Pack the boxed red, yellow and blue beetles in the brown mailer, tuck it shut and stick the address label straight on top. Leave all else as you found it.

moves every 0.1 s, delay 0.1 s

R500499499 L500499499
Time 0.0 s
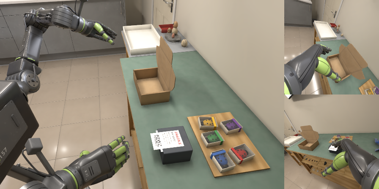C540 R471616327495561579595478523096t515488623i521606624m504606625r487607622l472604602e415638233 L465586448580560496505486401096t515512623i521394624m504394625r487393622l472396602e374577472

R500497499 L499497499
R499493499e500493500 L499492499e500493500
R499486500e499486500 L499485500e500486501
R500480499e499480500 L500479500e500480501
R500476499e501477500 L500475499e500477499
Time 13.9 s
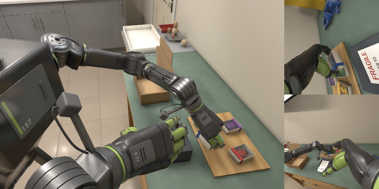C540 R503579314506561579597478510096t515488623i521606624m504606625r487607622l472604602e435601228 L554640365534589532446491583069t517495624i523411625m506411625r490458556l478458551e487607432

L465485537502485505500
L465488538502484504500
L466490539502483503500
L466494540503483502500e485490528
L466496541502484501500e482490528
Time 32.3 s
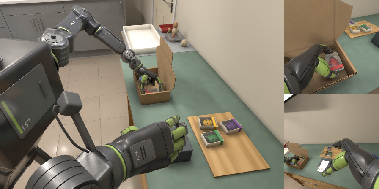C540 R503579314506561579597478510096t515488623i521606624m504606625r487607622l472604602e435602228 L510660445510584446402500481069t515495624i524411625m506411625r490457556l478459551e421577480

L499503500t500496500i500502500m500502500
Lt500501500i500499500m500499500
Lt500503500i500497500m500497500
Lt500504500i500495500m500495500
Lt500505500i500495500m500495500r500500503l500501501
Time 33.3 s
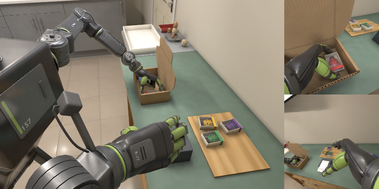C540 R503579314506561579597478510096t515488623i521606624m504606625r487607622l472604602e435602228 L510662445510584446402500481082t515502624i523405625m506405625r490459564l478461556e422578480

Lr500500502l501500502
hold
Ll500500502
hold
Ll500500501
hold
L499498499
L499495499
L499491499
L499483499
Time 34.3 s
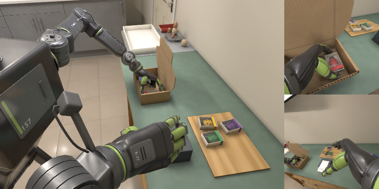C540 R503579314506561579597478510096t515488623i521606624m504606625r487607622l472604602e435602228 L510660445510584446402500481082t515502624i523405625m506405625r490459566l478461559e421577480

L498475499
L497469496499501501500
L497465491498501502500t500495500i500505500m500504500
L496466482496501504500t501494500i500503500m500503500
L494469472494502507500t500497500i500503500m500503500
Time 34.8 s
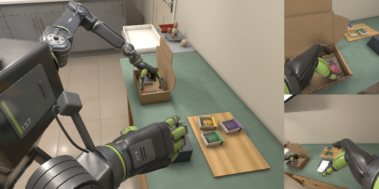C540 R503579314506561579597478510096t515488623i521606624m504606625r487607622l472604602e435602228 L509646443508583445402497482077t515499624i523408625m506407625r490459566l478461559e418567479

L494474463493502510500t500493500i500504500m500504500
L495477456492502512500t500501500i500501500m500501500
L499478453493501512500t500501500
L503477453495499511500t500503500
L509476454498496510500
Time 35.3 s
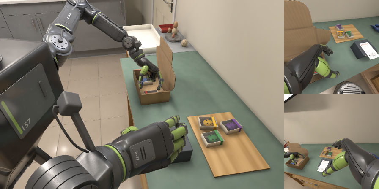C540 R503579314506562579597478510096t515488623i521606624m504606625r487607622l472604602e435602229 L508632418490575434404475486073t515497624i523409625m506409625r490459566l478461559e425563478

L515475457501493509500
L521476462504489507500
L526479468506486504500
L530482474508484501500
L531486479509483500500
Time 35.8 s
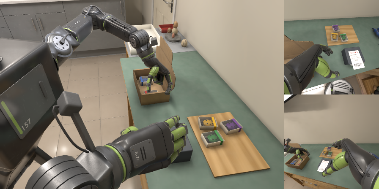C540 R503579314506562579597478510096t515488623i521606624m504606625r487607622l472604602e435602229 L518622401493577437412466468073t515497624i523409625m506409625r490459566l478461559e446582475

L530491484509483499500
L529495487509483498500e545525469
L527499490509483498500e539517470
L526503492509483498500
L526507494508483497500
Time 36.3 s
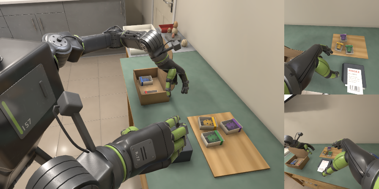C540 R503579314506562579597478510096t515488623i521606624m504606625r487607622l472604602e435601228 L535619395512586451426474437073t515497624i523409625m506409625r490459566l478461559e469596460

L526509495508483497500
L524511496508482497500
L524514496507482497500
L523517497506482497500
L523519498506482497500
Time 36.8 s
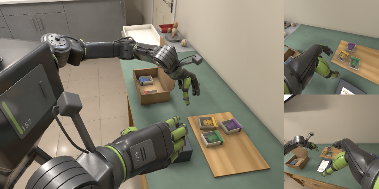C540 R503579314506561579597478510096t515488623i521606624m504606625r487607622l472604602e435601228 L552627393530591472453488412073t515497624i523409625m506409625r490459566l478461559e482602444

L522522498506482497500
L521523498505482498500
L520525498504482498500e513506468
L518525499504483498500
L515521499503486498500
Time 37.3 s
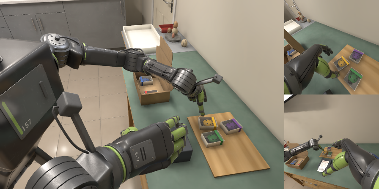C540 R503579314506561579597478510096t515488623i521606624m504606625r487607622l472604602e435602228 L563639393539592490481497402073t515497624i523409625m506409625r490459566l478461559e489606427

L510517499502490499500
L506510500501494499500
L502504501501497499500
L500501501
hold
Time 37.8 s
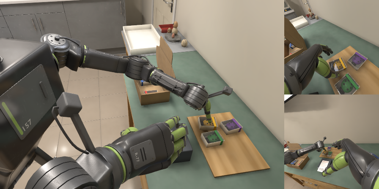C540 R503579314506561579597478510096t515488623i521606624m504606625r487607622l472604602e435601228 L567646393541591499495501400073t515497624i523409625m506409625r490459566l478461559e491608420

L499499500
hold
hold
Le498507495
L499498500e495516491
Le494519488
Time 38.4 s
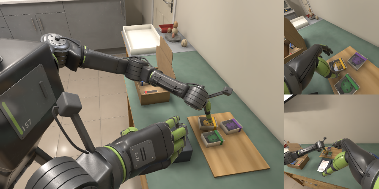C540 R503579314506561579597478510096t515488623i521606624m504606625r487607622l472604602e435601228 L567646393541591498495500400073t515497624i523409625m506409625r490459566l478461559e490611419

Le493519487
Le493518485
Le493518484
Le493517483
L499499501500499499500e494514484
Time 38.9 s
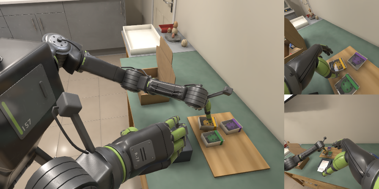C540 R503579314506561579597478510096t515488623i521606624m504606625r487607622l472604602e435602228 L567646393540591498495500400073t515497624i523409625m506409625r490459566l478461559e486621412

Le497507490
L499498500500500500500
hold
hold
hold
L498504501
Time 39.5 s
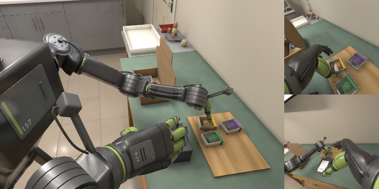C540 R503579314506561579597478510096t515488623i521606624m504606625r487607622l472604602e435601228 L567646393541591498495500400073t515497624i523409625m506409625r490459566l478461559e485623409

L497510501
L495517500
L495522500
L495524500
L497522500t500494500i500506500m500506500
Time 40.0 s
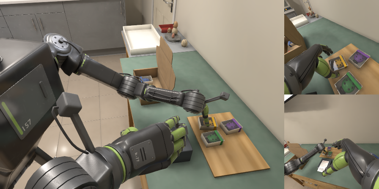C540 R503579314506561579597478510096t515488623i521606624m504606625r487607622l472604602e435601228 L566654393541591498495500400073t515497624i523409625m506409625r490459566l478461559e482627410

L498518500t500487500i500512500m500512500
L499513500t500488500i500512500m500512500
L499507500t500495500i500506500
L498504500t500497500i500501500m500501500
Lt500490499i500504500m500503499r500500497l501500498
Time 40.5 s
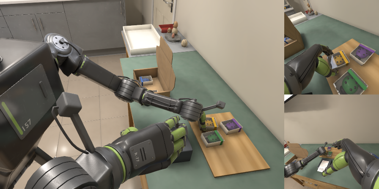C540 R503579314506561579597478510096t515488623i521606624m504606625r487607622l472604602e435601228 L565662393541591498495500400054t515488624i524419625m506420625r490459566l478461559e480629409

L499501500t501483498i499507500m500506499
Lt500485498i499508499r500500497l501500497
Lt500483498i499511499m500509499r500500497
Lm500510498l500500498
Lr500500497l500500498
Ll500499498
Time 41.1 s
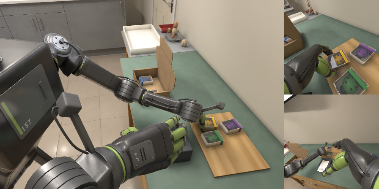C540 R503579314506561579597478510096t515488623i521606624m504606625r487607622l472604602e435602228 L565662393541591498495500400051t515486624i524420625m507420625r490459560l479460554e480629409

Lr500499497l500499498
hold
Lr500499498l500499498
hold
L499497501
L499494501r499499499l500499499
L500487501
L500480501499501500500
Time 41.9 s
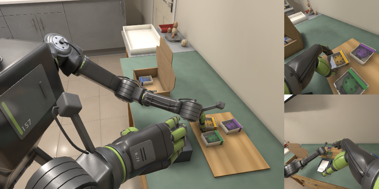C540 R503579314506561579597478510096t515488623i521606624m504606625r487607622l472604602e435602228 L565661393540591498495500400051t515486624i523420626m507421625r490458556l478458551e480629409

L501476503498504501500
L501475505497508502500t502482498m499508499
L501476507495512502500e502492520
L500477509494515502500
L496477509494517502500
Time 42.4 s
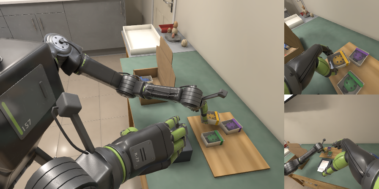C540 R503579314506561579597478510096t515488623i521606624m504606625r487607622l472604602e435601228 L566649395537592487481494402051t515486625i523420626m506421625r490458556l478458551e481625417

L491477507494518501500
L485475506494518500500
L480474505494518500500
L474473505495518499500
L469473506496518497500
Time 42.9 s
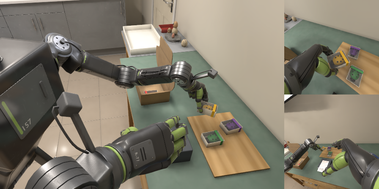C540 R503579314506561579597478510096t515488623i521606624m504606625r487607622l472604602e435601228 L559636397529590466451484415051t515486625i523420626m506421625r490458556l478458551e475625432

L463473507496518496500e480498534
L460473508496518496500
L457474511497517496500
L455477513498517495500
L454481517500516495500
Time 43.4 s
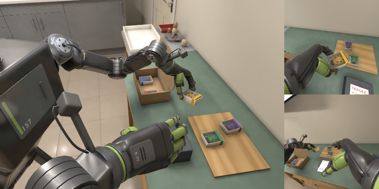C540 R503579314506561579597478510096t515488623i521606624m504606625r487607622l472604602e435602228 L538622401523585453424485436051t515486625i523420626m506421625r490458556l478458551e461624451

L454485521501515495500
L456491527501514496500
L459497532502513496500e446512514
L464502537503512496500
L470508540503510497500
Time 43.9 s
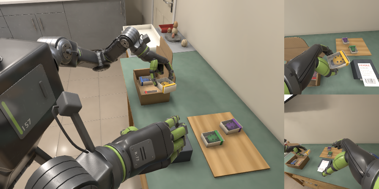C540 R503579314506561579597478510096t515488623i521606624m504606625r487607622l472604602e435602228 L515617414518585450409495459051t515486625i523420626m506421625r490458556l478458551e434627461

L476514543504508498500
L481518546504507499500
L486521547504506500500
L490523547504505500500
L494524545504505500500
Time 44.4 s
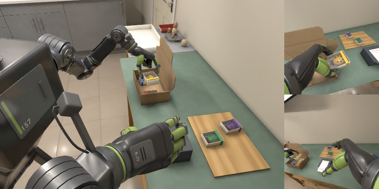C540 R503579314506561579597478510096t515488623i521606624m504606625r487607622l472604602e435602229 L504626438513588454404500472051t515486625i523420626m506421625r490458556l478458551e415634456

L497525544505504501500
L500525542505503501500
L501523538504502501500
L501518530503501501500
L501512521502501500500
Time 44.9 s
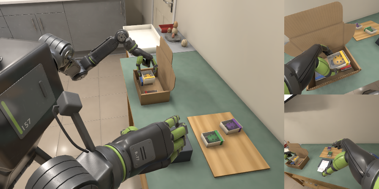C540 R503579314506561579597478510096t515488623i521606624m504606625r487607622l472604602e435602229 L503640460509591459402500478051t515486625i523420626m506421625r490458556l478458551e412633457

L501506511
L500501504501500500500
hold
hold
hold
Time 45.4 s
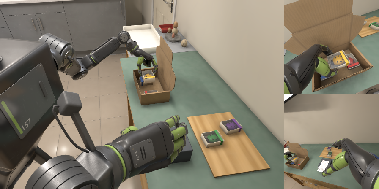C540 R503579314506561579597478510096t515488623i521606624m504606625r487607622l472604602e435602228 L504643465509591460402500479051t515486625i523420626m506421625r490458556l478458551e412633457

L500503501
L501508502500501500500
L502515502500502500500
L502522501
L500526500
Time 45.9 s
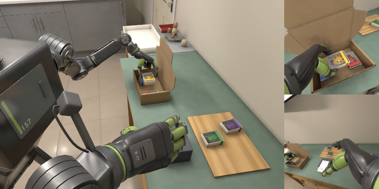C540 R503579314506562579597478510096t515488623i521606624m504606625r487607622l472604602e435602229 L505650466508591460402500481051t515486625i523420626m506421625r490458556l478458551e412634456

L499528500
L499525500
L499519499
L499513499
L499507499t501486498i500507499m500506499
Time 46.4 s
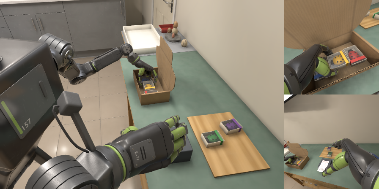C540 R503579314506561579597478510096t515488623i521606624m504606625r487607622l472604602e435602229 L505662466508591460402500481051t515486625i523420626m506421625r490458556l478458551e411638452

L499503499500501500500t500495500i500502500m500502500
Lt500501500i500499500m500499500
Lt500503500i500497500m500497500
Lt500505500i500495500m500495500
Lt500505500i500494500m500495500r500500503l501502502
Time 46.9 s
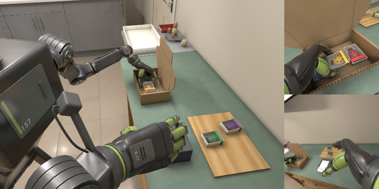C540 R503579314506561579597478510096t515488623i521606624m504606625r487607622l472604602e435602229 L505663466507591460402500482061t515491625i524416626m506416626r490458556l478458551e411638452

Lt500503500i500497500r500501504l500501503
Lr500500505l501502505
Lr500500504l500501503
Lt500499500r500500503l501502503
Lr500500502l501501503
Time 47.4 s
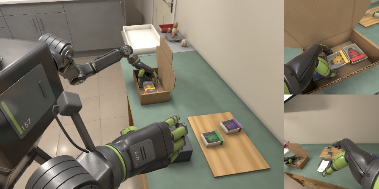C540 R503579314506561579597478510096t515488623i521606624m504606625r487607622l472604602e435602229 L505663466507591460402500482064t515492625i524414626m506414626r490458563l479461557e411638452

Lr500500502
hold
Lr500501501l500500501
Lr500501501
hold
Lr500501501
hold
L499495499
L499491499
L499483500
L498475499
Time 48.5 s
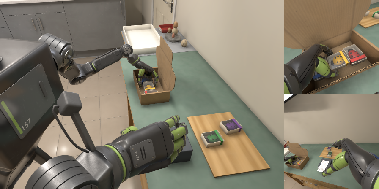C540 R503579314506561579597478510096t515488623i521606624m504606625r487607622l472604602e435602229 L505661466507591460402500482064t515492625i524414626m506414626r490460566l479461559e411637453

L498467496
L497462492
L496461484
L494463477
L493470473
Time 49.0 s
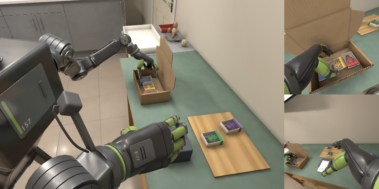C540 R503579314506561579597478510096t515488623i521606624m504606625r487607622l472604602e435602229 L504643461508591460402500482064t515492625i524414626m506414626r490460566l479461559e412633457

L493477474
L494486481
L496492489
L498496495
hold
